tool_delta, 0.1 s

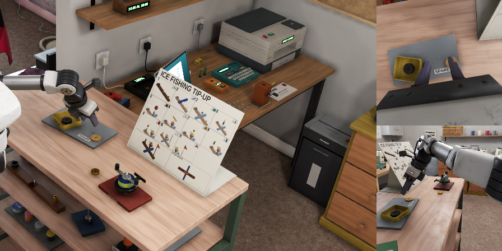R -205 1090 1630, 27 87 41, 83 0 -55, 42. Camera 1959, 7 55 83, 99 -13 0

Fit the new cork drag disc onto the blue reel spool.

R495527507504500493500
